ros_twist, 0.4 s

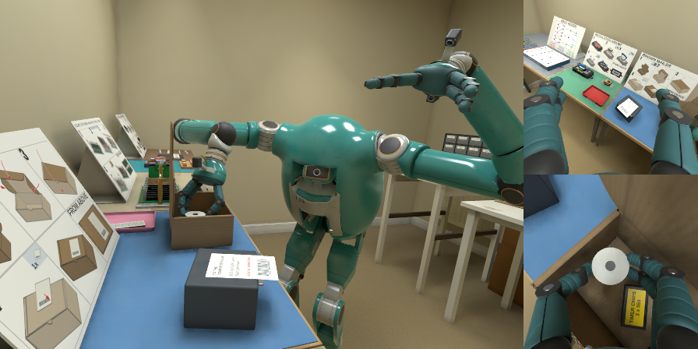R 580 -126 67, 52 11 -85, 22 -98 0, 43, tips 0 -31 145, 12 29 146, -12 28 146. L 529 316 384, 94 -19 -29, -15 -98 16, 126, tips 0 75 145, 12 -74 147, -12 -74 147. Base. Camera 1068 376 325, -82 -53 -20, -55 83 7

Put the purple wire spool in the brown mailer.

right_twist: {linear: {x: 0.000, y: 0.000, z: -0.090}, angular: {x: 0.00, y: 0.00, z: 0.00}}
right_gripper: {position: 0.028}
right_thumb: {thumb_x: 0.000, thumb_y: -0.003, thumb_z: 0.000}
right_index: {index_x: 0.000, index_y: 0.000, index_z: 0.000}
right_middle: {middle_x: 0.000, middle_y: 0.003, middle_z: 0.001}
left_twist: {linear: {x: 0.000, y: 0.000, z: 0.000}, angular: {x: 0.00, y: 0.00, z: 0.00}}
left_gripper: {position: 0.126}
left_thumb: {thumb_x: 0.000, thumb_y: 0.000, thumb_z: 0.000}
left_index: {index_x: 0.000, index_y: 0.000, index_z: 0.000}
left_middle: {middle_x: 0.000, middle_y: 0.000, middle_z: 0.000}
cmd_vel: {linear: {x: 0.000, y: 0.000}, angular: {z: 0.000}}
